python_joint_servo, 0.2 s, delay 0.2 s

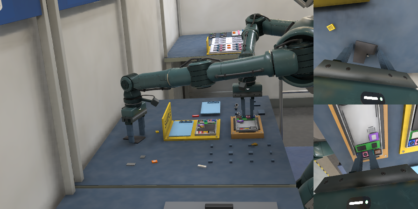R joints 97 18 -110 122 86 -71 -7, 306 -28 41, 0 0 -100, 94 34 0, 19. L joints 82 15 -95 25 -87 81 12, 646 260 18, 0 0 -100, -4 100 0, 73. Torso joints 342. Base. Camera -207 1544 592, 49 -83 -29, -87 -48 -9
right.servo_j([1.697, 0.322, -1.928, 2.125, 1.503, -1.236, -0.125])
right.gripper.move(0.019)
left.servo_j([1.437, 0.263, -1.650, 0.428, -1.518, 1.408, 0.207])
left.gripper.move(0.073)
torso.move(0.342)
base.move(0.000, 0.000, 0.000)

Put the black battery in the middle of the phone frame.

left.servo_j([1.428, 0.256, -1.650, 0.414, -1.518, 1.400, 0.200])
